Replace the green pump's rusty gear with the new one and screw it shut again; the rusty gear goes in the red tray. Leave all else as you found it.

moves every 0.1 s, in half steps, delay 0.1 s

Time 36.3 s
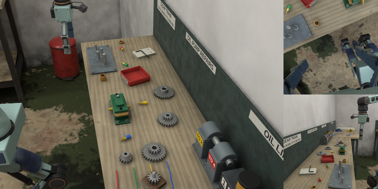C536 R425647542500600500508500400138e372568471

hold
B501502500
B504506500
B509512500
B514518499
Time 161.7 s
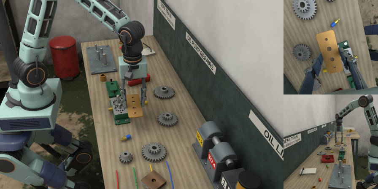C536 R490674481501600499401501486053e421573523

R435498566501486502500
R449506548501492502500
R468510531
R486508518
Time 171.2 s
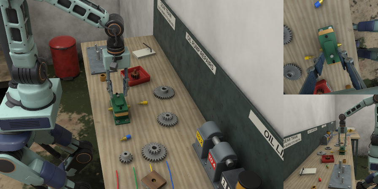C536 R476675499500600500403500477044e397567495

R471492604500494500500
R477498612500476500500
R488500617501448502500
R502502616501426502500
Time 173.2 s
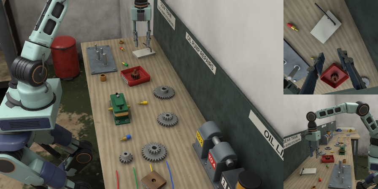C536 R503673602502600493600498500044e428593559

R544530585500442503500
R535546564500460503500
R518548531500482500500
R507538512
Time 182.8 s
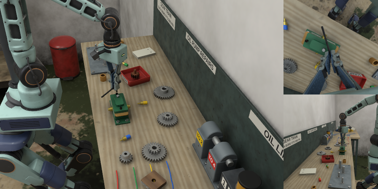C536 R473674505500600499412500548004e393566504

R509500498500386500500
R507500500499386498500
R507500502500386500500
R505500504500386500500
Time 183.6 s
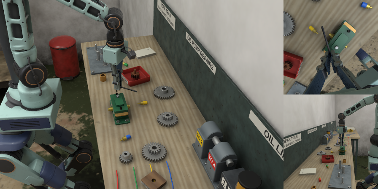C536 R476674506500600499467499406004e396566505

R499500508500384500500
R498500507500384500500
R496500505500386500500
R496502505500386500500
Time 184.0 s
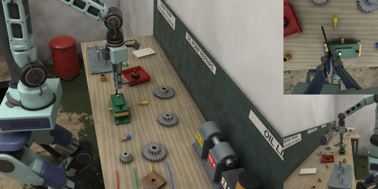C536 R475674508500600500552500415004e396566505

R494502505500384500500
R492500503500386500500
R492500503500384500500
R493500500500384500500
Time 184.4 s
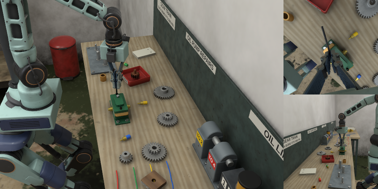C536 R474674509500600500599500486004e395566505

R493500498500386500500e496500488
R493500498500386500500
R495500496500384500500
R495502494500394500500
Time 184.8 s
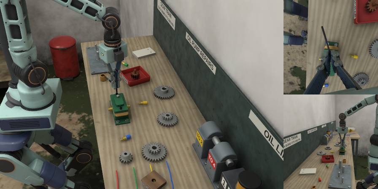C536 R473674509500600500574500567004e394566503

R496506495500434500500
R499508498
R500506500
R500502500500500500500
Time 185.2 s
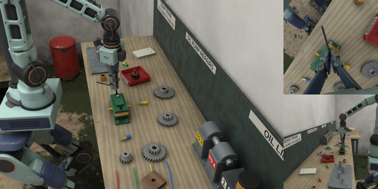C536 R472675508500600500542500591004e393566503

hold
hold
R502500503500550500500
R505500506500598500500
R506500505500614500500
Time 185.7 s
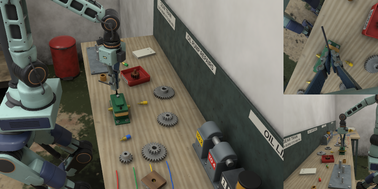C536 R472676508500600500564500577004e394566503

R508500504500616500500
R508500501500616500500
R507500500500616500500
R509500498500616500500
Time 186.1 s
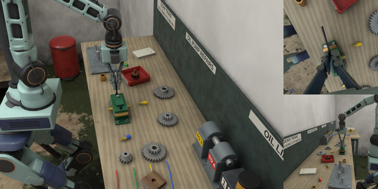C536 R474676509499600500600501500004e395566505

R508500497499616498500
R506500495499616498500
R505500494500618500500
R504500492500618500500
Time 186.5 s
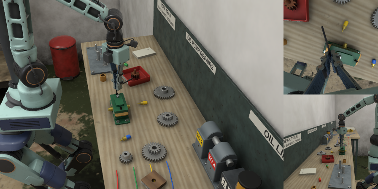C536 R475676508500600500563500423004e396566506

R502500493500614500500
R500500493499616498500
R498500491500618500500
R497500492500616500500
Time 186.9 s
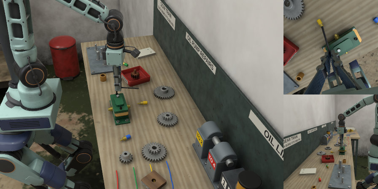C536 R476676507500600500480500402004e397566506

R495500494500616500500
R494500495498618501500
R493500498500616500500
R493500498500614500500
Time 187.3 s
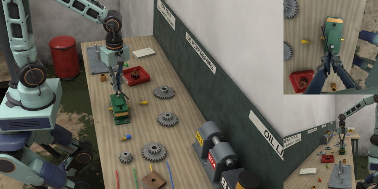C536 R475676505500600499411500454004e396566506

R493500500500616500500
R493500500501616502500e496500491
R492500503500614500500
R494500505500616500500
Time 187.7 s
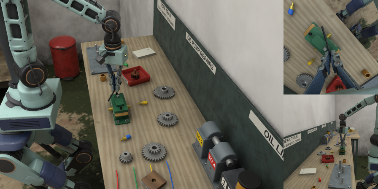C536 R473676505500600499408500539004e395566504

R495498506500608500500
R498492504501560502500
R500486500501502502500
R502490496500446500500
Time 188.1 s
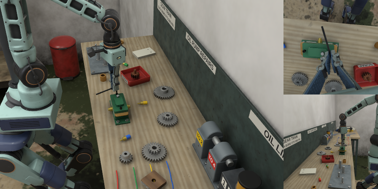C536 R472675506499600500445500583004e393566504

R504498495500406500500
R508500497500390500500
R509500498500386500500
R507500500500384500500
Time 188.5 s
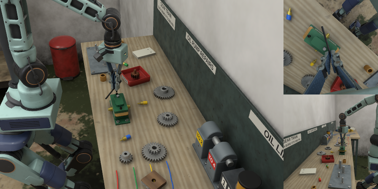C536 R473674505499600499404500529004e394566504

R507500500502386499500
R507500500502386499500
R507500502500384500500
R505502506498384501500
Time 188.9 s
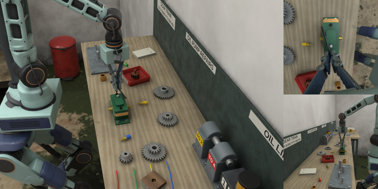C536 R475674505500600500416500445004e395566504

R503502508500384500500
R503500508500384500500
R500500507500386500500
R500500507500386500500
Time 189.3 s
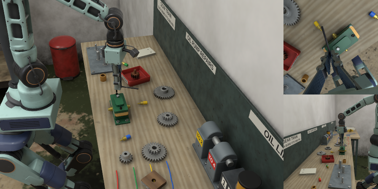C536 R476674507500600499489499401004e396566505

R498500507500384500500
R498500507500384500500
R495502506500384500500
R494502505500386500500
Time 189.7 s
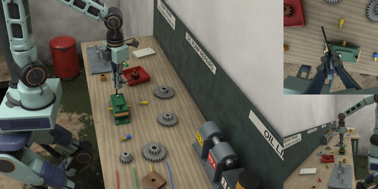C536 R475674508500600500570500428004e396566505

R492500503500386500500
R493500500500386500500e495500486
R493500500500384500500
R494500499500384500500
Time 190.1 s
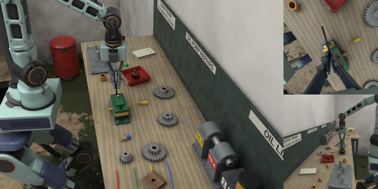C536 R474674509500600500600500508004e394566504

R494500495500386500500
R494500495500386500500
R494500495500394500500
R498506497500432500500
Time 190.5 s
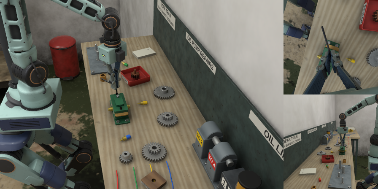C536 R472674508500600500559500581004e393566502

R499510498
hold
R500502500500500500500
hold
hold
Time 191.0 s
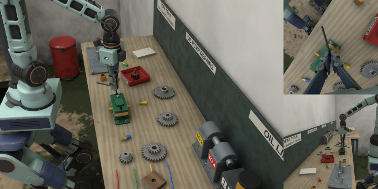C536 R472676508500600500541500591004e394566502

R502500503500550500500
R505500506500600500500
R506500505500616500500
R508502504500614500500
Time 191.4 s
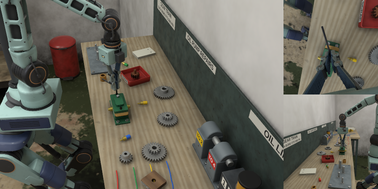C536 R473676509500600500579500561004e394566503

R508502501500616500500
R508500501500616500500
R507500500500616500500
R508502497500616500500
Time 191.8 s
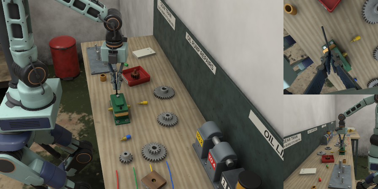C536 R474676509500600500597500478004e396566505

R506502495500616500500
R505502494500616500500
R502502493499616498500
R502500493499614498500
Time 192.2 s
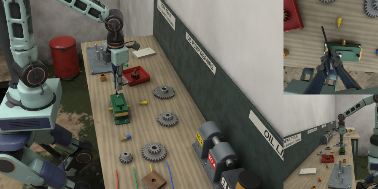C536 R476676508500600500544500410004e397566506

R500500493500616500500
R498500491500616500500
R497500492500614500500
R495500494500616500500
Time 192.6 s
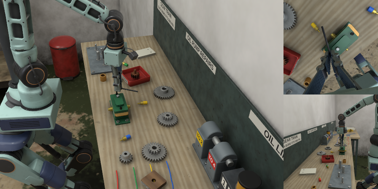C536 R476676506500600499459499409004e397566506

R494500495500616500500
R493500498500616500500
R493500498500616500500
R493500500501616502500
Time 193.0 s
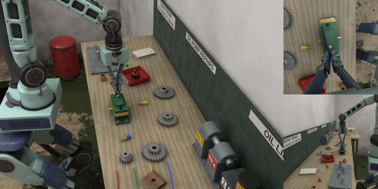C536 R474676505500600499403500474004e395566505

R494500502501616502500e496500491
R492500503500614500500
R494500505500614500500
R495498506500606500500
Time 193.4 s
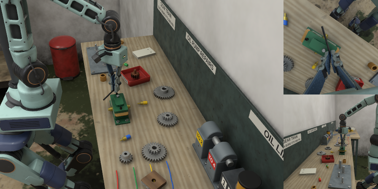C536 R473676505500600499419500558004e394566504

R498492504500562500500
R500486500500504500500
R502490496501446502500
R505498496501406502500
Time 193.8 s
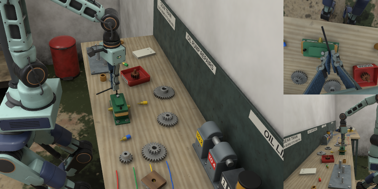C536 R472674506500600499438500579004e393566503

R508500497500390500500
R508500497499386498500
R506500498500386500500
R507500500500384500500
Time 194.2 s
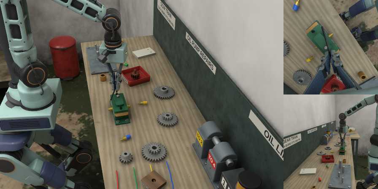C536 R474674505500600499400500507004e394566504

R507500502500386500500
R505500504500386500500
R506502505500386500500
R505502506500386500500
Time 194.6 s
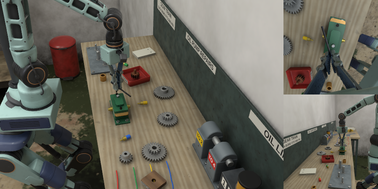C536 R475674506500600499431500428004e395567504

R502500506500386500500
R500500507500386500500
R500500507500386500500
R499500508501384502500
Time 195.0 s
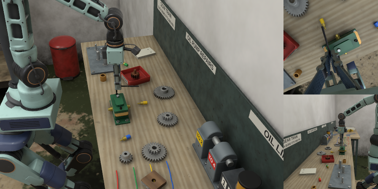C536 R476674507500600499511499401004e396567505

R498500507500384500500
R495502506500384500500
R494500505500386500500
R492500503500386500500e495500486
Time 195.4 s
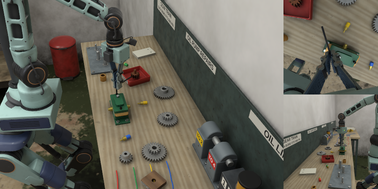C536 R475674509500600500584500445004e396567505

R493500500500386500500
R493500500500384500500
R493500498500386500500
R493500498500386500500
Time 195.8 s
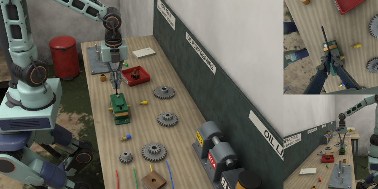C536 R473674509500600500596500529004e394566503

R494502495500386500500
R495502494500392500500
R498506497500434500500
R500508500500476500500
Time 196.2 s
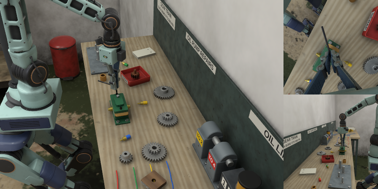C536 R472675508500600500545500589004e393567501

R500506500
hold
hold
hold
R502500503500550500500
